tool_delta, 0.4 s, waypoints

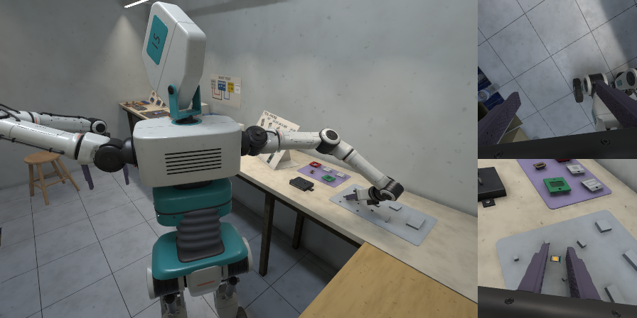R 566 626 934, -9 64 76, 99 -1 13, 30. L -548 532 859, 0 100 0, 95 0 32, 128. Base. Camera 1446, 1 42 91, 100 -2 0

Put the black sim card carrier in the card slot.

R498499499500500500500 L500500500 B500500500
